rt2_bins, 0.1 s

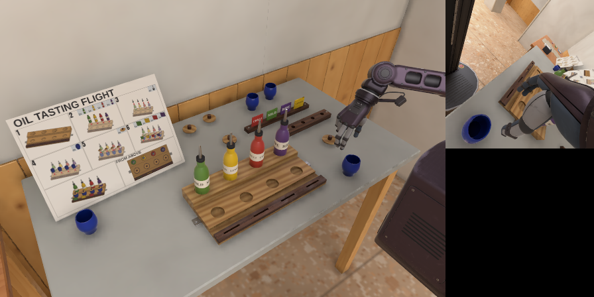R 389 -202 148, 0 1 -100, -11 99 1, 66, tips 13 0 104, 20 78 105, 5 78 105, -8 34 55, -18 32 50. Base. Camera -26 515 766, 63 -41 -66, -55 -83 0

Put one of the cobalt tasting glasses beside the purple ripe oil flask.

0 125 121 116 128 128 134 46 128 128 128 128 128 128 128 128 128 128 128 128 128 128 128 128 128 128
